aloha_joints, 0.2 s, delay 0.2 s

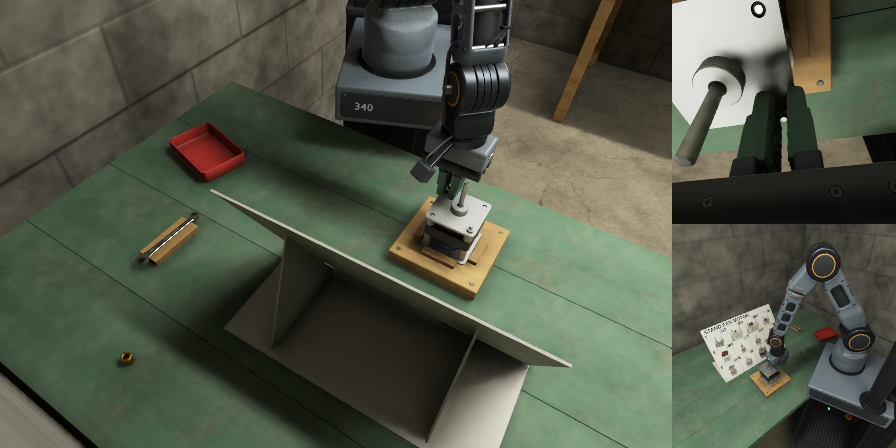R joints -22 25 134 0 21 -134, 357 118 912, 0 0 -100, -40 -91 0, 9. Torso joints 569. Base. Camera 967 16 1465, -66 -10 -74, -16 99 1
[-0.380, 0.435, 2.340, -0.003, 0.363, -2.343, 0.09, 0.569, 0.000, 0.000, 0.000]

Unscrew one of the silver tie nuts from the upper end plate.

[-0.380, 0.435, 2.340, -0.003, 0.363, -2.340, 0.25, 0.569, 0.000, 0.000, 0.000]
